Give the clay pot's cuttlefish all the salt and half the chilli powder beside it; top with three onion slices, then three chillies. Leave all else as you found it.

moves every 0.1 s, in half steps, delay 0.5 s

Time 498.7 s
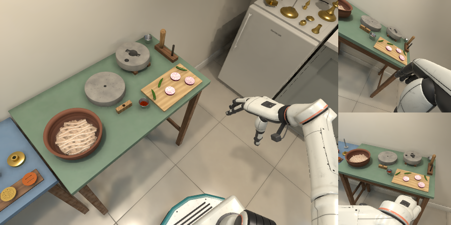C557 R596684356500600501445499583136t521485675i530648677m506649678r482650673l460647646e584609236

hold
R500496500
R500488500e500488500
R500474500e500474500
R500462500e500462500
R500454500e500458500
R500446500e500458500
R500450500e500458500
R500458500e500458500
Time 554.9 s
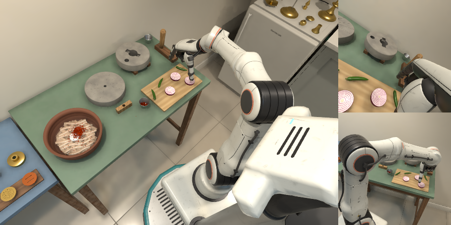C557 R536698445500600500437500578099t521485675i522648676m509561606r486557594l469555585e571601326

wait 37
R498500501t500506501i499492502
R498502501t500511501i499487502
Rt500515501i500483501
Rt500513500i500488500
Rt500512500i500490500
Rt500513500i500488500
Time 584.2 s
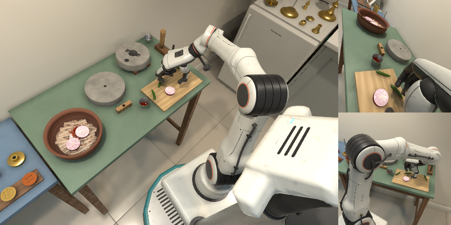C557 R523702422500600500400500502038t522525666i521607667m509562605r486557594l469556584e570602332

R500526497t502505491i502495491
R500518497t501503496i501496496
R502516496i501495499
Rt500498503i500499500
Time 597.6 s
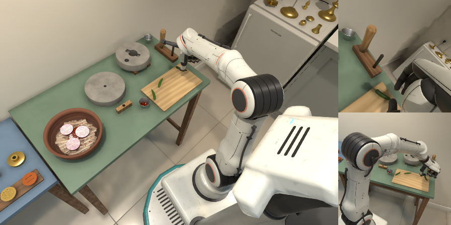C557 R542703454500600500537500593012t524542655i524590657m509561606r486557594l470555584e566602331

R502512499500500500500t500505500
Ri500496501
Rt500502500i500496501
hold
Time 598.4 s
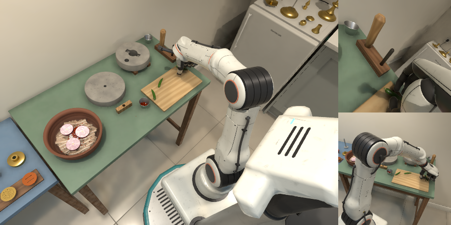C557 R540715458500600501537499593004t524547655i526585655m509561606r486557594l470555584e563604338

Rt500502499i500498500m500500496r500501497l501501498
Rt501503498i501496499m500499495r500500496l501501496
Rm500500495r500500496
Rt501504499m500500495r500500496l501501496
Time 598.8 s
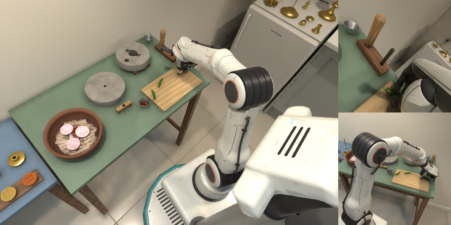C557 R539715457500600501537499593000t524550654i526581655m509561606r486557594l470555584e563604338

Ri500497500m500500495r500500496l501501497
R500500497
R500490497m500500496r500501496l500501497
R499474496
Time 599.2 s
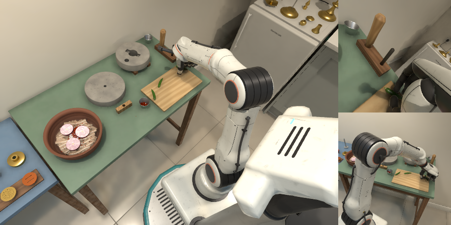C557 R539715457500600501537499593000t524550654i526581655m509561602r486557591l470556582e563604338

R498454497t500503499m500501497l500501497
R494434492m500501500r499502499l500500499
R489424488
R484424485
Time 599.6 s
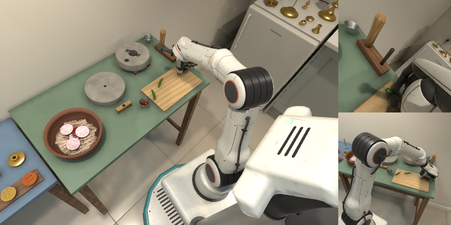C557 R539715457500600500537500593000t525551654i526580655m509561596r486557587l470557578e563604338

R483436483m500500501r500500501l501500501
R488462487
R498486494
hold
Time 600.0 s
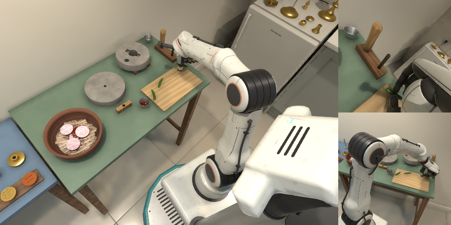C557 R539706456500600500537500593000t525551654i526581656m509562593r486558584l470558575e564603334

hold
R479498481
R457496462500498500500
R436492443500496500500
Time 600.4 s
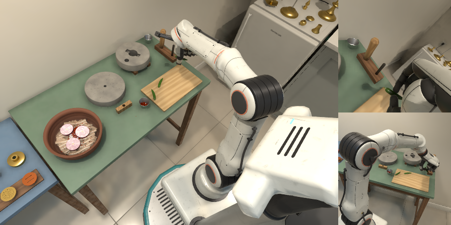C557 R535693453500600501537499593000t524551654i526581656m509562594r486559584l470558576e565601329

R424492434500496500500
R418492429500496500500
R418496429497496500500
R418496429497496500500
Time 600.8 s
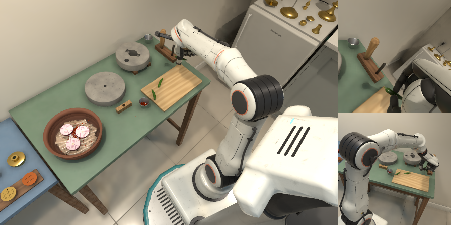C557 R534693452500600500537500593000t524551654i526581656m509562594r486559585l470558576e565601328

R418496429498496501500
R418496429498496501500
R418496429496496501500
R418498429496496501500
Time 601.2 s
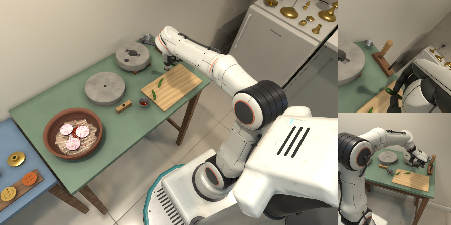C557 R518692439500600501535499594000t524551654i526581656m509562594r486559585l470558576e566600322

R419498430497494502500
R418498429
R417498427498496501500
R418502429497496500500t500502500i500496498m500500501l500500501
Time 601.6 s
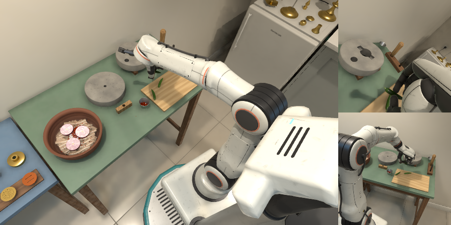C557 R500691423501600502532498595000t524551654i526581656m509562594r486559585l470558576e565600320

R419502430497496500500
R418502429497496502500
R418502429497494502500
R418504429
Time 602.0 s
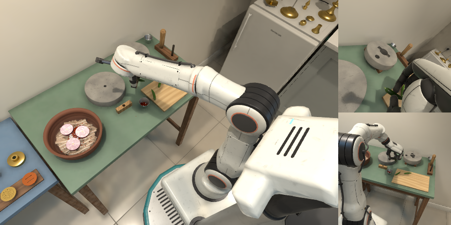C557 R482690408500600501530499596000t524551654i526581656m509562594r486559585l470558576e561601320

R418506429498496501500t501503499
R418508429498496501500
R419508430498496501500
R420512432497496502500
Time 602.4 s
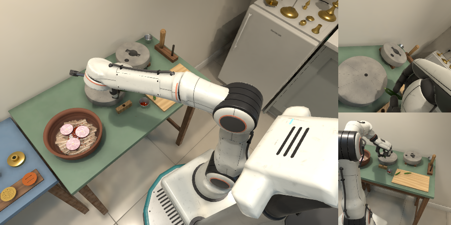C557 R464691393501600501527499596000t524551655i526580656m509562595r486559585l469558577e552602320

R422516431497496502500
R422522431498494501500
R423528432
R434540444500496503500
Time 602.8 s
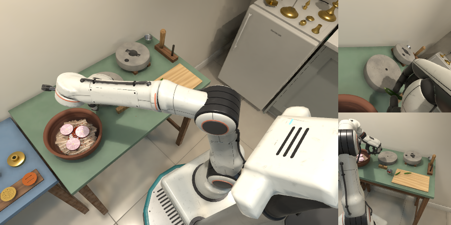C557 R446692377501600501525499597000t525551655i526580656m509562595r486559585l469558577e540606320

R451550457498496504500
R473548477
R492538493t500502499i501497499
R502520499t500501500i500499500
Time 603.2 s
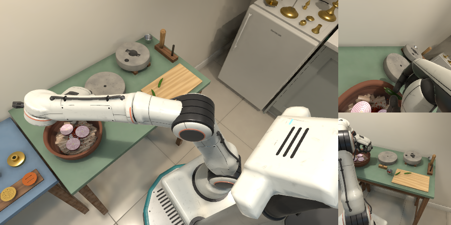C557 R429695362501600500522499598000t525551655i526580656m509562595r486559585l469558577e526613317

R503504500t500499500i500501500
Rt500498500
R503494500500500500500t500498500i500502500
Rt500497500i499503500
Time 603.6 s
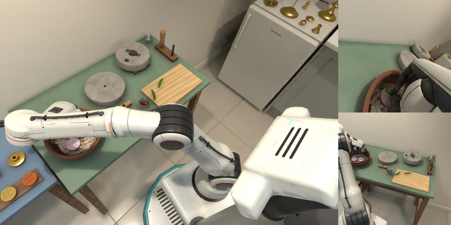C557 R418704353501600500520500598000t525551655i526580656m509562595r486559585l469558577e516620314

Rt500495500i499506500m500500503r500499502l500499502
Rt500496500i499506500m500498505r500498504l501498504
Rm500498505r500497505l501498505
Rm499499505r500498504l501498504
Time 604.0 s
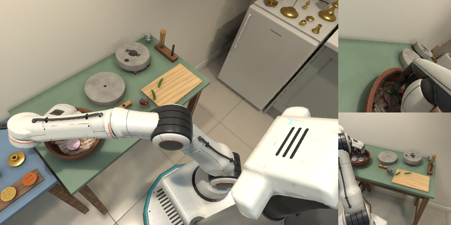C557 R417708352500600500519500598001t525549655i526581656m509562595r486559585l469558577e516620315

Rr500500503l500500503
Rm500501503r500500503l500500502
R503496500m500501503l500500502
Rr500500502
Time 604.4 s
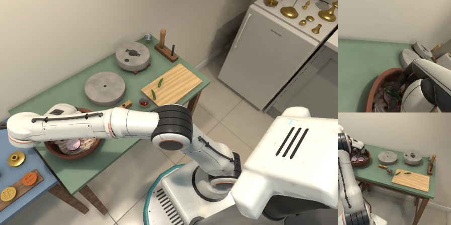C557 R417707352500600500519500598008t525545655i525586656m509562598r486558587l469557579e516620314

Rm500501502r500501501
hold
hold
hold
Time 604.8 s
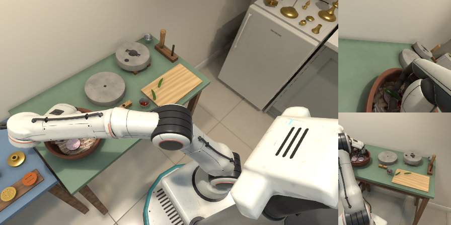C557 R417707352500600500520500598009t524544655i525589656m509560603r486557592l469555583e516620314

hold
hold
hold
hold
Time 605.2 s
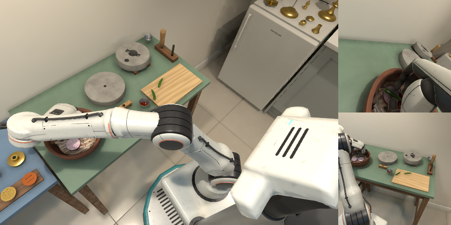C557 R417707352500600500520500598010t524544655i525589656m509561605r486557593l469555585e516620315

hold
hold
hold
hold
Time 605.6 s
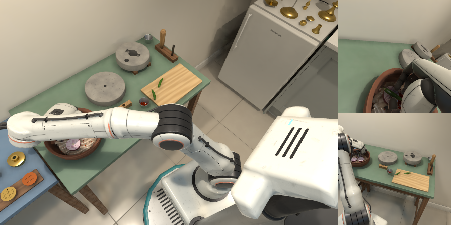C557 R417707352500600500520500598010t524544655i525589656m509562605r486557594l469555585e516620314

R506494501500498500500i500501501
R510472507500492500500t500498500i500503501
R521446515500486500500i500502500
R542434534500478500500
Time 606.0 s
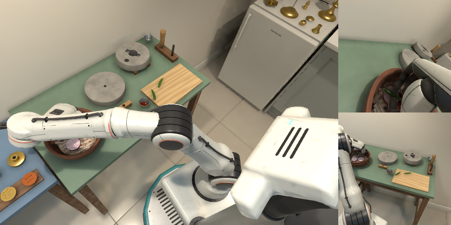C557 R417707352500600500520500598010t524544655i525589656m509562605r486557594l469555585e516620314

R566440553500474500500
R580454565498472501500
R584468567498472501500
R588478569500472500500
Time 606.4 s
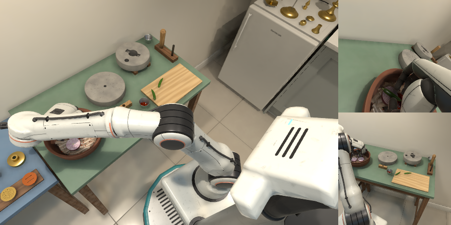C557 R418705353501600500517500599010t525544655i525590657m509562605r486557594l469555585e517619315

R588484569503472500500
R589490571501472502500
R589494571500474500500
R589498571500474500500
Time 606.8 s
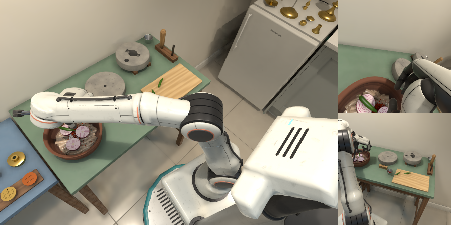C557 R430693363500600499498501600013t524542655i525591656m509562605r486557594l469555585e535608317

R589500571500472500500
R589502571501472502500
R588504572503474500500
R581506567503476500500
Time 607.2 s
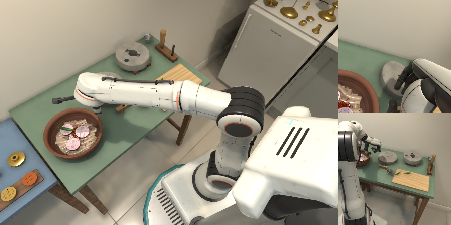C557 R449690378500600499476501597013t524542655i525591656m509562605r486557594l469555585e557601317

R578506562500476500500
R575508559500478500500
R569508556501480502500
R566508553502478499500
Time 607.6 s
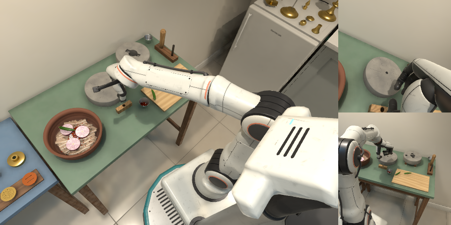C557 R468691394500600499455501590013t524542655i525591656m509562605r486557594l469555585e570600313

R567510555502478499500
R571512557500478500500
R574514557500476500500
R577514560500474500500
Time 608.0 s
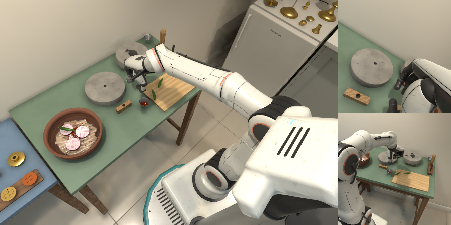C557 R485693408500600499440501580013t524542655i525591656m509562605r486557594l469555585e573600311

R574514560500476500500
R562512551500482500500
R541508532502488499500
R519504513502494499500
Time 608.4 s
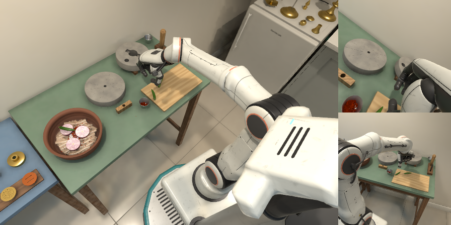C557 R499695420500600500427500569013t524542655i525591656m509562605r486557594l469555585e571600314

hold
hold
hold
hold
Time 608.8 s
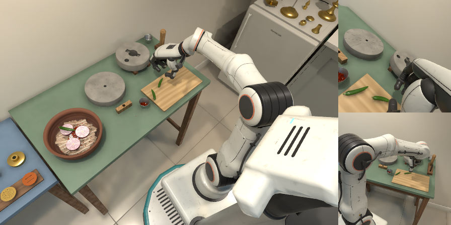C557 R514698432499600500417500555013t524542655i525591656m509562605r486557594l469555585e569601325

hold
R499500498
hold
hold
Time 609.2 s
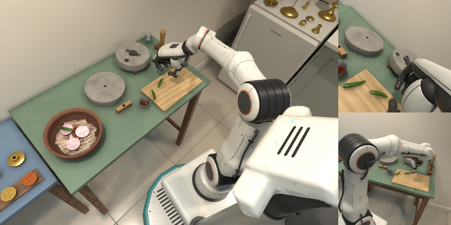C557 R517699434500600500415500553013t524542655i525591656m509562605r486557594l469555585e569601327

R502498499
hold
R494506495
R481526487
R473542483
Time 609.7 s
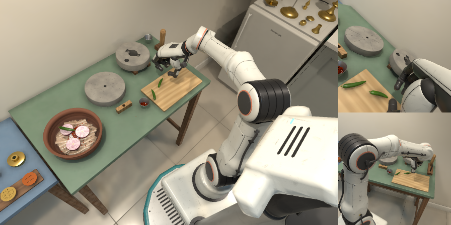C557 R516699434500600500415500553013t524542655i525591656m509562605r486557594l469555585e569601327

R474550485
R485552489
R492552493
R496542495t500506500i500495500
R499522498
R500510497
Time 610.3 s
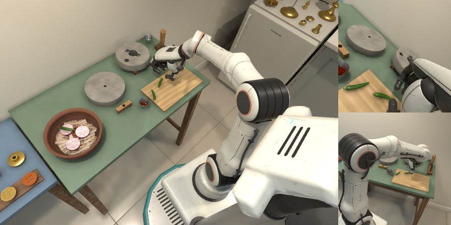C557 R513704432500600500415500553013t524542655i525591656m509562605r486557594l469555585e568601327

Ri500497501
Rt500501500i500497501
Rt500502500i500497501
Rt500503500i500497501
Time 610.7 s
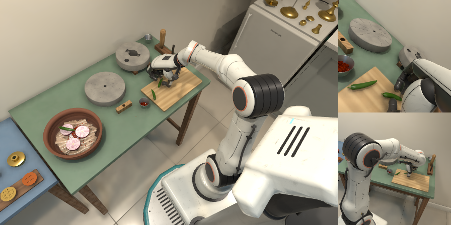C557 R510715431500600500415500553011t524543655i525590656m509562605r486557594l469555585e567602331

Ri500497502
Rt500503501
Rt501500500i500501501
Rt500502498i500499499m500500497r500500497l501501498
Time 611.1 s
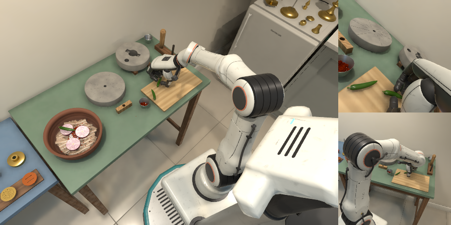C557 R510715431500600500415500553004t524548654i525585655m509562605r486557594l469555585e567602331

Rt501504497i501497498m500499495r500500496l501501496
Rr500500496
R503506498t501504499m500500495r500500496l501501496
R503502498i500497500m500500495r500500496l501501496
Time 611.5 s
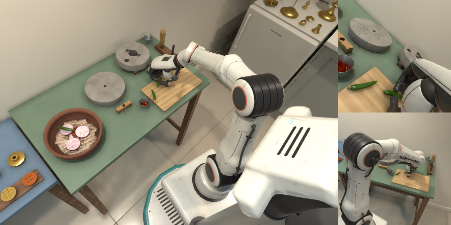C557 R510715431500600500415499553001t524550655i526582656m509562605r486557594l469555585e567602331

R503494498
R502482496i500496500m500500496r500501496l500501497
R500464497t500504499m500500496r500501496l500501497
R496446495i501495498m500500496l500501497
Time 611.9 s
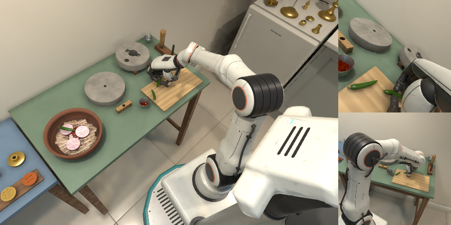C557 R510715431500600500415500553000t525551653i526582654m509561601r486557590l470556581e567602331

R491428492t500505499m500501496r499501496l500501497
R488422487i501495498
R483428483m500502498r499502498l500501498
R484446485
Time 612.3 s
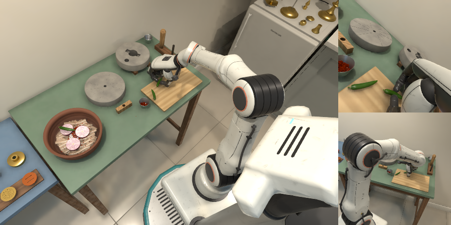C557 R510714430500600500415500553000t525552653i526582655m509561596r486557586l470557577e567602330

R491474492
R499494498t500505498i501494498m500501499r500502499
hold
hold
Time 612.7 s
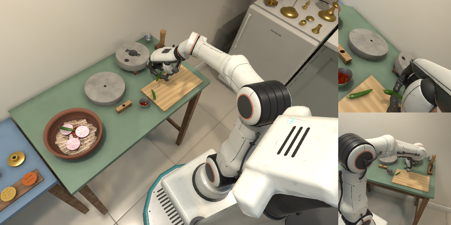C557 R508700429500600501415500553000t525552654i526582656m509562591r486558581l469559573e569600323

R483496480
R463494460500498500500
R445492441
R433490432500496500500
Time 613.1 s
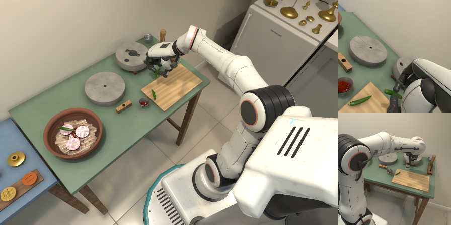C557 R506693427500600500415500553000t525552654i526581656m509564590r486560580l469559572e569600320

R427490427500496500500
R427492424500496500500
R428494426
R428494426498496501500
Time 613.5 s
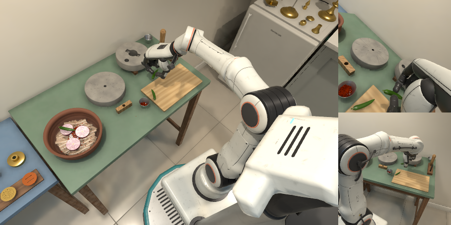C557 R502693423500600500415500553000t524552654i526581656m509564589r486561579l469559572e570600318

R428496426
R427498427500496503500
R427500427500496503500
R427502424
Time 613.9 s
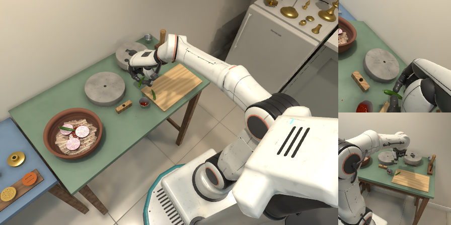C557 R487691407501600500414501550000t524552654i526581656m509564589r486561579l469559572e572600313

R428502426500496503500
R428506426
R427510427498496501500
R430514428498496501500
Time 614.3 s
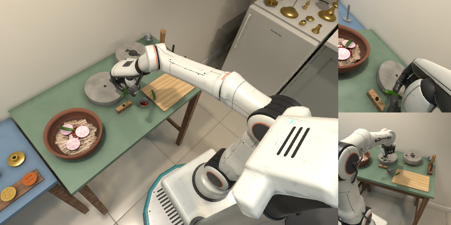C557 R471690392501600500413501548000t524552654i526581656m509564589r486561579l469559572e573600311

R431524429500496503500
R434532434
R448544446
R464554462
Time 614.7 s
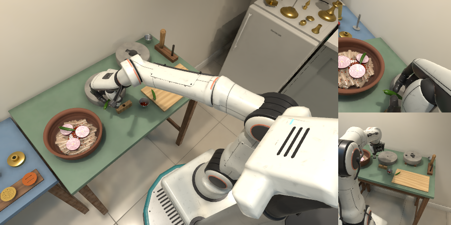C557 R454691375501600501411501547000t524552654i526581656m509564589r486561579l469559572e570600313

R483552480
R496540495t500504499i501495497
R503520500t500501500i500498499
Rt500499500i500501500
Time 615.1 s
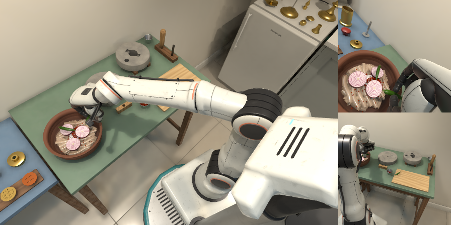C557 R439696360501600501410501544000t524552654i526581656m509564589r486561579l469559572e562600316

Rt500499499i500502500
R503494500t500498499i500502500
Rt500498500i500502500
Rt500495500i499505500m500499502r500499502l500499502
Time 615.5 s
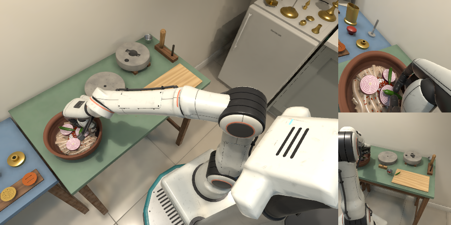C557 R433707355501600500410500544000t524552654i526581656m509564589r486561579l469559572e555601317

Rm500499508
Rr500497508l501497507
Rm500500509r500498506l501498504
Rm499500508l501498508
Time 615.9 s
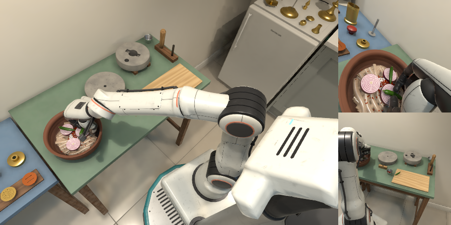C557 R433707355500600500410500544003t524550654i526583656m509564589r486561579l469559572e555601317

R504498502m499500503r500500503
Rm500500503r500500503l501499505
Rm500500503r500500503
R501498502m500499504r500500503l501500502
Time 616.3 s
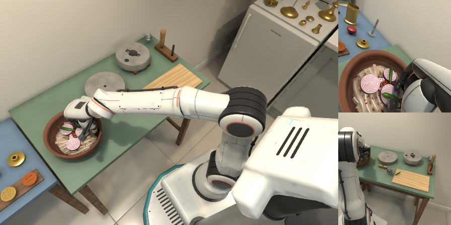C557 R433707355500600500410500544009t524545654i525588656m509563596r486559583l469558575e555601317

Rr500500503
hold
Rr500499502
hold
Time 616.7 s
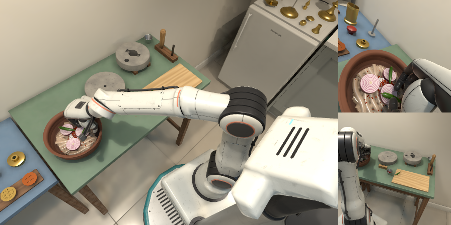C557 R433707355500600500410500544010t524545654i525588657m509563601r486558589l470555583e555601317

hold
hold
hold
hold
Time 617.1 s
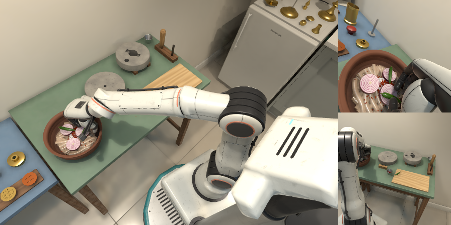C557 R433707355500600500410500544009t524545654i525589657m509562605r486558592l470555585e555601317

hold
hold
hold
R503494500500498500500t500499500i500501500
